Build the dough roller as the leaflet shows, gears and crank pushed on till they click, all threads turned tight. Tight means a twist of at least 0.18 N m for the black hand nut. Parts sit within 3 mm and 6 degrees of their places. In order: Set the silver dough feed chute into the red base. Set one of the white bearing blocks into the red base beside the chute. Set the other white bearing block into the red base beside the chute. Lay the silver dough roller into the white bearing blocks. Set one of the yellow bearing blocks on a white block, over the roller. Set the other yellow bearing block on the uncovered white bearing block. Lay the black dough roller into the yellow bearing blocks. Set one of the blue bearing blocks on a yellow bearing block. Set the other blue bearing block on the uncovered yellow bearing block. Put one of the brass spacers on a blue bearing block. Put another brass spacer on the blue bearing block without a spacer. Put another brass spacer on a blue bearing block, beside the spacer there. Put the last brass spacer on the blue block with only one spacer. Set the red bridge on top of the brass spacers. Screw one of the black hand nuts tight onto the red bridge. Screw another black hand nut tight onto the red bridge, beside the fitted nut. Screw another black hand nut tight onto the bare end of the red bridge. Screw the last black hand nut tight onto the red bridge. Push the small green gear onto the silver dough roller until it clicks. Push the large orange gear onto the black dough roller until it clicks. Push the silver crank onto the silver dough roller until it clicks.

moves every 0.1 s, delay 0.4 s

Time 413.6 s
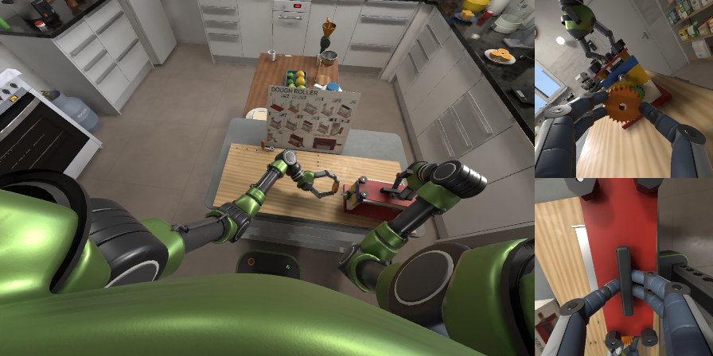C563 R619656316500600500481500402009t500489644i512516646m488516646e568654251 L568675329598503478482569429041t500529645i512471646m488471647e467648284 E508562

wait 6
L499499498
hold
hold
L507493492
L514489485500499499500
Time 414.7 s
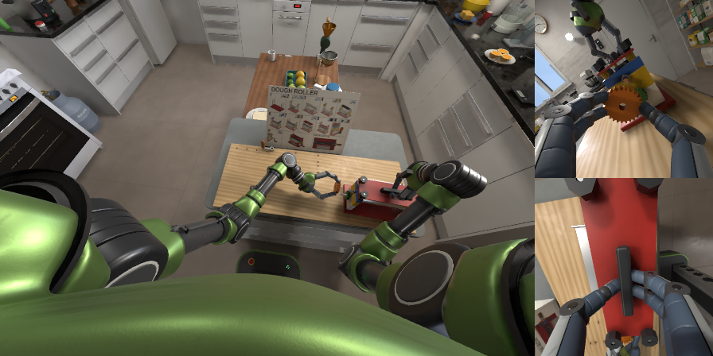C563 R619656316500600500481500402009t500489644i512516646m488516646e568654251 L569675329598500481486565425041t500529645i512471646m488471647e467648283 E508562

L521487481
L521489483
L518492488
L513496493
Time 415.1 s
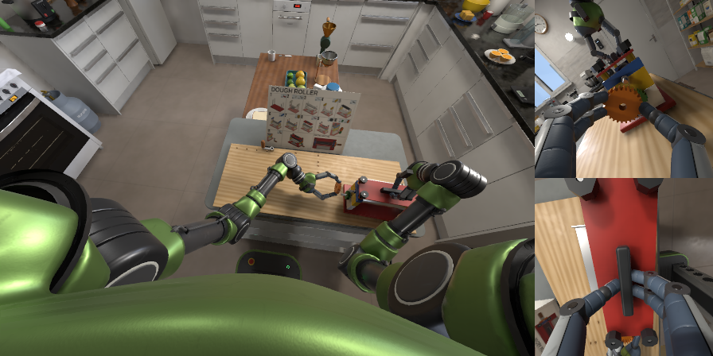C563 R619656316500600500481500402009t500489644i512516646m488516646e568654251 L571674328598500481486565425041t500529645i512471646m488471647e467648283 E508562

L510498496
L509499497
L507499497501500499500
L503499498
